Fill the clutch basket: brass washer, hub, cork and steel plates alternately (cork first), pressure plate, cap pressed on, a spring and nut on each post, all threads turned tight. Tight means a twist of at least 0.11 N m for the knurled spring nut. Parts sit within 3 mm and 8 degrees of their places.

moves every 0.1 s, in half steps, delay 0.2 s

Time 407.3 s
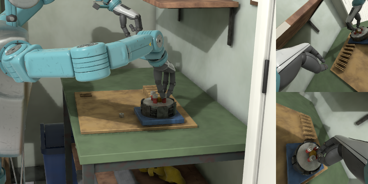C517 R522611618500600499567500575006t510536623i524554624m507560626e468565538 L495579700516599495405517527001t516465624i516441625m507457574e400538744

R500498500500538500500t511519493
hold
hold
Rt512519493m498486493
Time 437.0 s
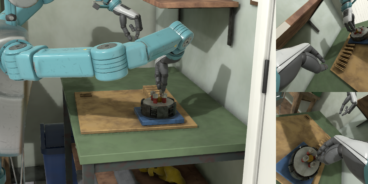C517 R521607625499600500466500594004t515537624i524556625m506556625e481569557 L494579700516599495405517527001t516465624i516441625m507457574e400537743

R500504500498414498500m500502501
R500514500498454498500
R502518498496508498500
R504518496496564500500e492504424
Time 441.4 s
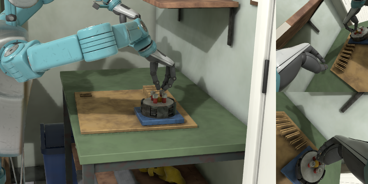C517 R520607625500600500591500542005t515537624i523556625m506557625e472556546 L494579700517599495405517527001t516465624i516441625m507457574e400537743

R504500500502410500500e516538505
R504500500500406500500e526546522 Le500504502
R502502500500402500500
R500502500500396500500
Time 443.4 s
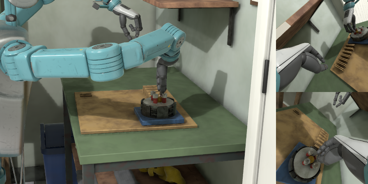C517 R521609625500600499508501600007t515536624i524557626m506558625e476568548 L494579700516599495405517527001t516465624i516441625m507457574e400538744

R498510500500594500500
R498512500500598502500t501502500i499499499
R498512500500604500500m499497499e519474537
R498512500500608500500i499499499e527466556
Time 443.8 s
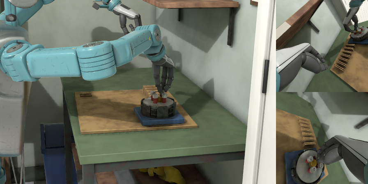C517 R521608625500600500571500571007t515536625i524558626m507557626e472565543 L494579700516599495405517527001t516465624i516441625m507457574e400538744

R498510502500610500500t501503499e532468576
R498510502500612500500m500498498e532466592
R500510502498614500500t501504499e529466604
R500510500498614498500i500498500e523476604
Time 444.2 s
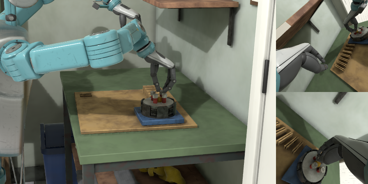C517 R520608626499600501600501500007t515536625i523557625m506557626e477559553 L494579700517599495405517527001t516465624i516441625m507457574e400537744

R498510500498614498500e513470605 Le502502500
R500510500498612500500e503468604
R502508500498612500500e498480598
R500508500498588498500t501505499i499497499e496490575
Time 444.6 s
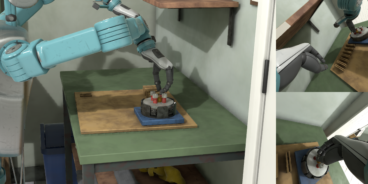C517 R520609626500600501567501426007t515536625i524558626m506557625e482552575 L494579700516599495405517527001t516465624i516441625m507457574e400538744

R502508502498544498500e495494537
hold
R500508498500502498500
hold
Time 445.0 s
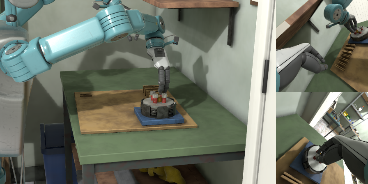C517 R521609626500600500514500401006t515536625i524557626m506557625e481549590 L495579700516599495405517527001t516465624i516441625m507457574e400538744

Rm500496500
R500504498
R500494498i500497499
R502492500500476500500t501505499
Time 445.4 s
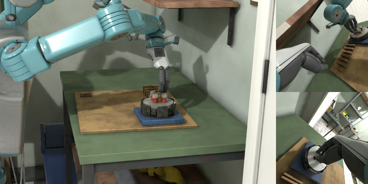C517 R520609626500600500513500401006t515536625i524557626m506557625e481549590 L494579700516599495405517527001t516465624i516441625m507457574e400537744

R502494500500432498500t501504499i500497499m500497498
R500496498502400498500t500499500i500501500e488478423
R500498498502390500500t499497500
R500500498500388500500t499496501i500502501m500501500e484500403
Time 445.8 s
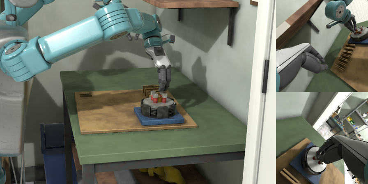C517 R521608626500600500535500406000t516541624i524555625m506556626e481547586 L495579700516599495405517527001t516465624i516441625m507457574e400537744

R500500500500388500500m500503501
R498500498500390500500e477524396
R500500498500390500500
R500502498500392502500
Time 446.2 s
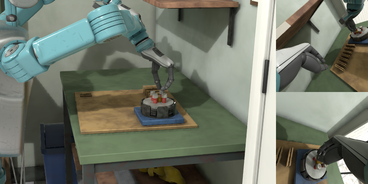C517 R520607626500600500593500463004t515537624i524556625m507555625e477546565 L494579700516599495405517527001t516465624i516441625m507457574e400538744

R502502498500396502500e476542428
R502500498502400500500
R502500498502406500500
R504502498500410500500
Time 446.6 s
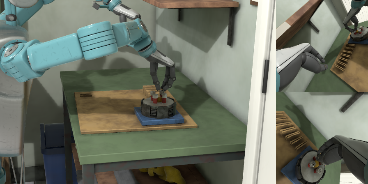C517 R520607626500600500591501542005t515537625i524556626m507557625e472555547 L495579700516599495405517527001t516465624i516441625m507457574e400537744

R504500500500408500500e516540505
R502500498500406500500e528550522 Le500506502
R502502498500402500500
R502500500500396500500
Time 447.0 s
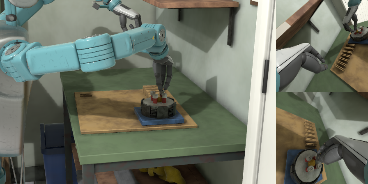C517 R520607625500600500544500590005t515537625i524556626m507557625e472562543 L494579700517599495405517527001t516465624i516441625m507457574e400538744

R500500502500390500500
R500502504500388500500
R500502502500388500500e538496621
R500502502498388498500
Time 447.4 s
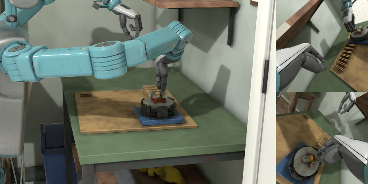C517 R521607625499600500469500595005t515537625i524556626m507557625e480568556 L494578700517599495405517527001t516465624i516441625m507457574e400538744

R500504502498408498500
R500516500498452500500
R502518498498506498500e499500488
R502516496496562498500
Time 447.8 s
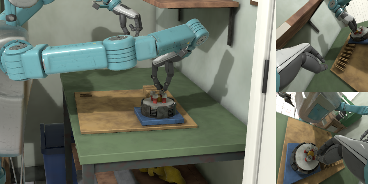C517 R521608626499600501411499546005t515537625i524556626m506557625e487568581 L494579700516599495405517527001t516465624i516441625m507457574e400538744

R503514494494600501500
R503514494496614500500m500503503
R501514494498614500500
R499516494498614500500t501501499m500503503e453498394
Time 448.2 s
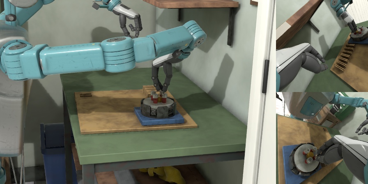C517 R521608626500600501425499566005t515536625i524556626m506555624e485569569 L494579700517599495405517527001t516465624i516441625m507457574e400538744

R499516494498612502500e453488414
R498516494500604502500m500504503
R498516494500596500500
R498516496498594502500
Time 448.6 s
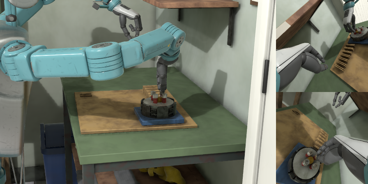C517 R521608626500600500508500600004t515537624i524556626m506556624e476567548 L494579700516599495405517527001t516465624i516441625m507457574e400538744

R498516498500594502500t500500501
R496516498500596502500e505480514
R496516498498600502500m501504504e515472533
R496516500498604502500e525466554
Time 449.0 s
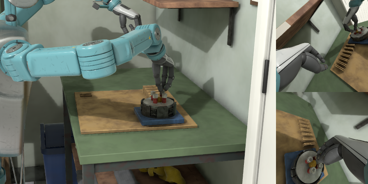C517 R521608626500600501571499571004t515537624i524556626m506556624e472565543 L494579700516599495405517527001t516465624i516441625m507457574e400538744

R498518500500610500500e532470574
R496518500500612500500e534472590
R496518500500612502500m501505504e528468600
R498518502498612502500e525478604
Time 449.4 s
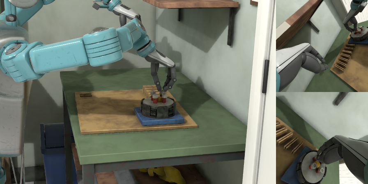C517 R521608626501600501600499502004t515537625i524556626m507556625e477558553 L494579700516599495405517527001t516465624i516441625m507457574e400538744

R498518502498614502500m500506504e517482607
R498518502498614502500m500506503e505476604
R498518502500612500500m500507503e500482598
R500518502500590498500e500498570
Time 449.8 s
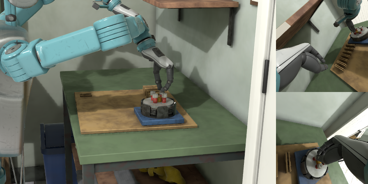C517 R521608626500600500569500427004t515537625i524556626m507555625e482552575 L494579700516599495405517527001t516465624i516441625m507457574e400538744

R500516500500548498500
hold
R502516500
Rm500507504
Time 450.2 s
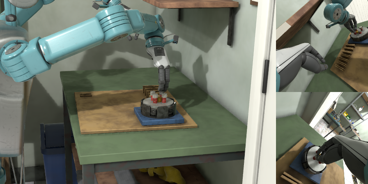C517 R520608626500600500514500401004t515537625i524556626m506556625e482549590 L494579700517599495405517527001t516465624i516441625m507457574e400538744

R502512500
R502502500
R502496500500480500500
R502498498500436498500
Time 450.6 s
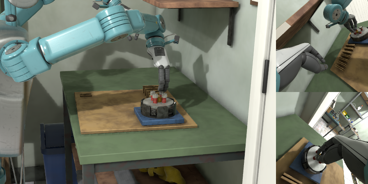C517 R520608626500600500513500401005t515537625i524556626m506557625e482549590 L494579700517599495405517527001t516465624i516441625m507457574e400538744

R502500496502402498500e490480425
R500500496502390498500m500498499
R498500498500388500500m500495498e482494403
R498500500500388500500m500495497
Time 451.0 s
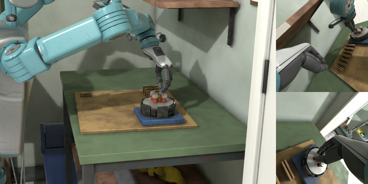C517 R521607626500600500560500420008t515537625i524556626m506563628e480547581 L494578700516599495405517528001t516465624i516441625m507457574e400538744

R500500498500388500500m500497498
R500500498502388500500e473536398
R500502498502392500500
R502502498500396500500
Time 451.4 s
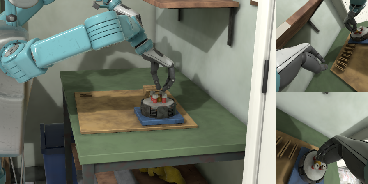C517 R520607626500600500600500492005t515537625i524556626m506557625e476549560 L494579700516599495405517527001t516465624i516441625m507457574e400538744

R502500498500398502500
R502500498500404502500e490528471
R504500498502410500500
R504500500502410500500e514538505 Le500500500
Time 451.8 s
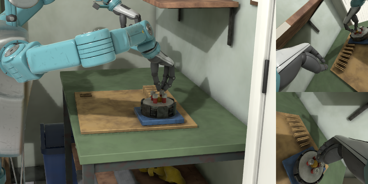C517 R520607625499600500577501564005t515537625i524556626m506557625e471558544 L494579700516599495405517527001t516465624i516441625m507457574e400538744

R504502500500408500500e526550522
R502504500500404500500
R500502500500396500500
R500500500500388498500
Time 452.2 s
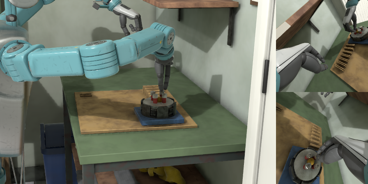C517 R521607625499600500520500598005t515537625i524556626m506557625e474565545 L495579700516599495405517527001t516465624i516441625m507457574e400538744

R500500502500386498500
R500504502500404500500
R500514502500448500500
R500518500498502500500
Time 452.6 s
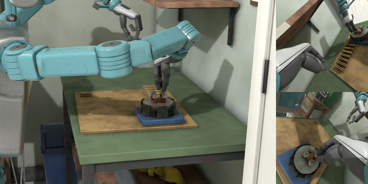C517 R521607625500600501444499583005t515537625i524556626m506557625e483569561 L495579700516599495405517527001t516465624i516441625m507457574e400538744

R502516496496558498500e481498437
R502514496496596500500e464494401
R499514494496612500500t500500499m500502502e455496397
R499514494498612500500e457496415
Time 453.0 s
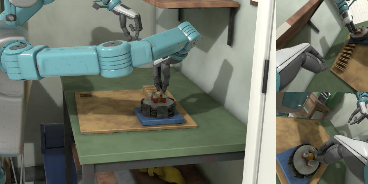C517 R521608626500600500456500590004t515537625i524556626m506556624e483570563 L494579700517599495405517527001t516465624i516441625m507457574e400538744

R500514496500604500500m500502503e460490435
R498514496500598502500
R498516496500596502500
R498516496500594502500
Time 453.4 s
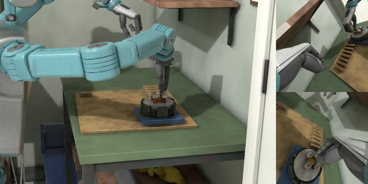C517 R521608626500600500532500595005t515537624i524556626m506556624e475567545 L494579700517599495405517527001t516465624i516441625m507457574e400538744

R496516496500596502500m501503504
R496516498498600502500e517478531
R496516500498604502500m501504504e524468552
R496518500500608502500m500504503e530466570
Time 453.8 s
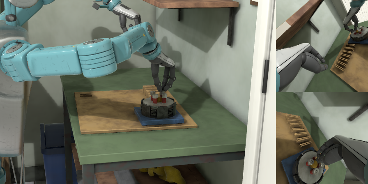C517 R521608625500600501581499559004t515537624i524556626m506556625e473564543 L494579700516599495405517527001t516465624i516441625m507457574e400538744

R496518500500612500500e533470588
R498518500498614500500m500505503e530470600
R498518502498614502500e525474606
R498518502500612502500m500506503e515474607
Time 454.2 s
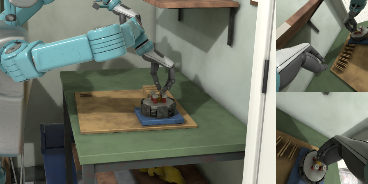C517 R521608626501600501596500474004t515537624i524556626m506555625e478557557 L494579700516599495405517527001t516465624i516441625m507457574e400538744

R498518502500612500500e507474604 Le500500500
R500516500498614500500m500506503e502486600
R500516502498596500500m500507504e499496578
R500514502500552498500m501507504e499502538
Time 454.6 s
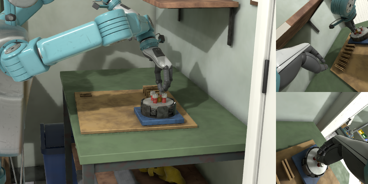C517 R521608626500600500545500411004t515537624i524556626m506555624e482550580 L494579700516599495405517527001t516465624i516441625m507457574e400538744

R500514500e501502512
hold
hold
R502506500
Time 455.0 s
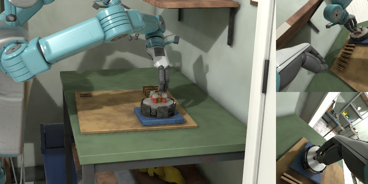C517 R520608626500600500513500401005t515537624i524556626m507556624e482549590 L494578700517599495405517527001t516465624i516441625m507457574e400538744

R502496500500494500500m500507505
R502496500502454500500
R502500496502412498500
R500500496502392498500m500497498e485478413
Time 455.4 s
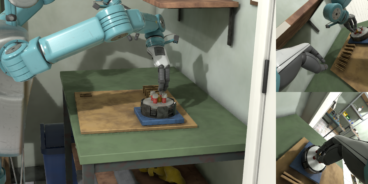C517 R520607626499600500519500402007t515537624i524556626m507560628e481549590 L495579700516599495405517527001t516465624i516441625m507457574e400538744

R500500498500388498500m500495497
R500500500500388500500m500495497
R500500498502390500500m500497498e479520395
R500500498502390500500
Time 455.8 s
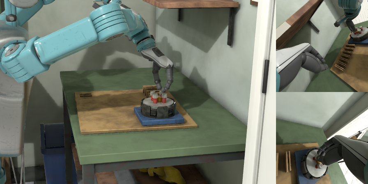C517 R520608626500600500584500445006t515537624i524556626m507559627e479546573 L494579700516599495405517527001t516465624i516441625m507457574e400538744

R500500498500390500500
R500502498500394500500e473540422
R500502498500400502500
R502500498500406502500
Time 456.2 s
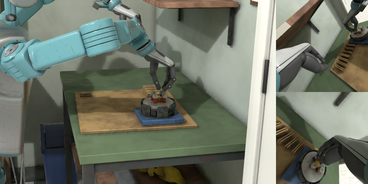C517 R520607626500600500597500524005t515537624i524556626m507557625e474552552 L494579700516599495405517527001t516465624i516441625m507457574e400538744

R504500498502408500500
R504500498502410500500
R504500500500408500500e521542512 Le500500500
R502502500500406500500e531548530
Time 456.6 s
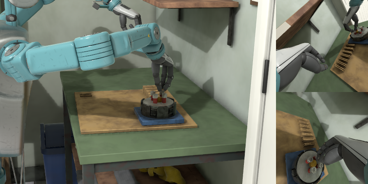C517 R520607625499600500559500581005t515537624i524556626m507557625e471560543 L494579700516599495405517527001t516465624i516441625m507457574e400538744

R502504500500400500500
R500500500500392500500
R500500502500388498500
R500502502500390498500
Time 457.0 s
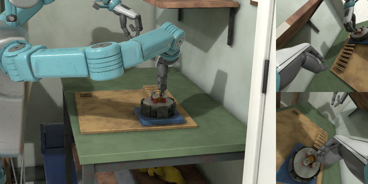C517 R521607625499600500491500600005t515537624i524556626m507557625e477568549 L495579700516599495405517527001t516465624i516441625m507457574e400538744

R500510502500424500500
R500518502498472500500e509498533
R502516496496532498500
R501514494496582498500t500500501
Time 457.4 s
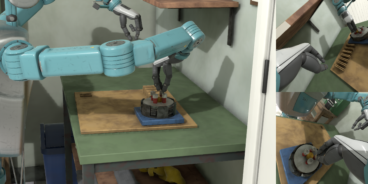C517 R521608626499600501433498574004t515537624i524556626m507556624e485570568 L494579700516599495405517527001t516465624i516441625m507457574e400538744

R501514494498608500500m500502502
R501514494498614500500e454496404
R499514494498608502500m500503503e458490425
R498516496500600502500e465488447
